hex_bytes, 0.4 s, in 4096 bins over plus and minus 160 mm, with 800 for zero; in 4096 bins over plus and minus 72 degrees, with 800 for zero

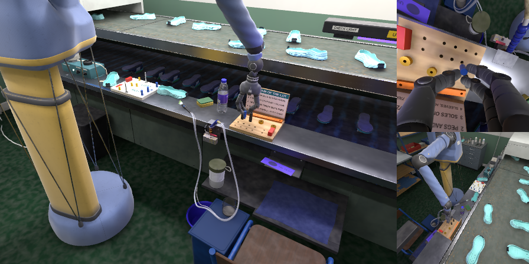R 271 713 1301, -7 100 1, -96 -7 29, 3, tips 0 -14 176, 15 16 178, -15 5 176. Base. Camera 1562, 0 55 83, 100 -1 0

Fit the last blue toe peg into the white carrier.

8B4C796717FF80380FFFF8008008008007F27F5800800800800800800
